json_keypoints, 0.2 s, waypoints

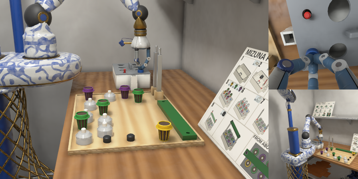R 513 58 107, 2 1 -100, 61 79 2, 0, tips 0 -6 147, 6 3 147, -6 4 147. Base. Camera 278 -1319 394, 14 95 -28, 99 -15 0
{"arm": {"points": [511.3, 57.0, 226.5, 507.2, 49.9, 106.4, 519.4, 65.7, 106.7], "thumb": [0.0, -6.2, 146.8], "index": [5.6, 3.4, 147.2], "middle": [-6.1, 3.5, 146.6]}, "base": [0.0, 0.0, 0.000]}

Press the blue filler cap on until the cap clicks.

{"arm": {"points": [511.3, 57.2, 227.0, 501.3, 42.4, 106.7, 525.5, 73.4, 107.3], "thumb": [0.0, -24.2, 146.8], "index": [22.6, 13.4, 147.1], "middle": [-23.2, 13.5, 146.6]}, "base": [-0.1, 0.0, 0.000]}
